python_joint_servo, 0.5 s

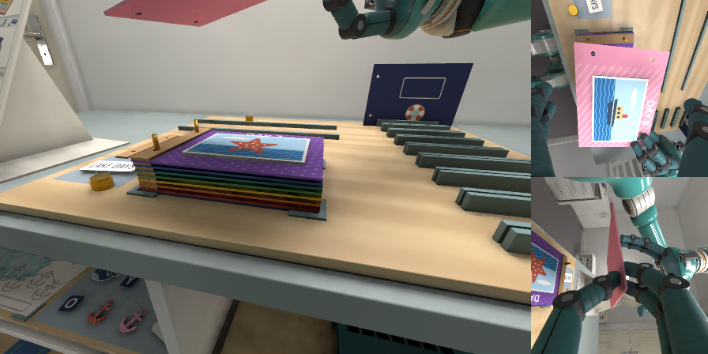R joints 107 52 -76 80 -1 79 83, 444 25 981, -66 75 -1, 0 1 100, 0, tips 0 -5 145, 12 9 146, -12 7 146. L joints 150 84 -87 127 -61 80 70, 402 141 1005, 15 -19 -97, 98 -8 17, 126, tips 0 82 141, 12 -81 143, -12 -81 143. Torso joints 344. Base. Head 13 25. Camera 180 21 897, 88 21 -42, 23 -97 0
right.servo_j([1.861, 0.916, -1.335, 1.402, -0.013, 1.386, 1.450])
right.gripper.move(0.000)
right.move_thumb(0.000, -0.005, 0.145)
right.move_index(0.012, 0.009, 0.146)
right.move_middle(-0.012, 0.007, 0.146)
left.servo_j([2.621, 1.466, -1.513, 2.221, -1.072, 1.396, 1.218])
left.gripper.move(0.126)
left.move_thumb(0.000, 0.082, 0.141)
left.move_index(0.012, -0.081, 0.143)
left.move_middle(-0.012, -0.081, 0.143)
torso.move(0.344)
base.move(0.000, 0.000, 0.000)
head.move(0.232, 0.434)

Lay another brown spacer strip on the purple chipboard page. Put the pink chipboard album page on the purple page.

right.move_thumb(0.000, 0.019, 0.131)
right.move_index(0.012, -0.012, 0.135)
right.move_middle(-0.012, -0.015, 0.133)
left.servo_j([2.524, 1.421, -1.578, 2.210, -1.106, 1.296, 1.136])
left.move_thumb(0.000, 0.083, 0.142)
